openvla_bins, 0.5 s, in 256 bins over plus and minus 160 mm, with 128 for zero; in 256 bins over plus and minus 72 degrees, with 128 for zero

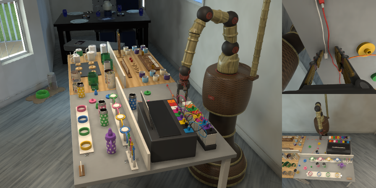R 325 45 2213, 1 79 61, -100 5 -6, 44. Base. Camera 1102, -1 -88 -47

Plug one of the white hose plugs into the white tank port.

128 129 129 128 128 128 86 128 128 128
